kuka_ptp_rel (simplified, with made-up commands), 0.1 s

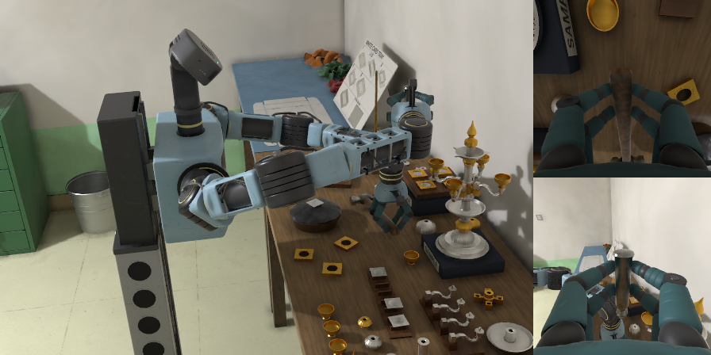R joints 137 48 -133 89 -150 -47 -4, 561 -92 438, 26 96 -3, 97 -26 2, 14, tips 19 -14 131, 19 17 130, -19 16 130, -19 -15 130. L joints 78 4 -76 58 73 -94 52, 555 -1 61, 1 -1 -100, -100 -1 -1, 19, tips 18 17 130, 19 -18 130, -19 -16 131, -19 19 130. Torso joints 587. Base. Camera 96 -1447 967, 8 89 -45, 99 -12 -6

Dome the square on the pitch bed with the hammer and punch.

R: GRIP(0.0)
L: PTP_REL {A1 -0.08, A2 -0.41, A3 -1.57, A4 -1.11, A5 0.61, A6 0.95, A7 -0.03}
L: GRIP(3.8)
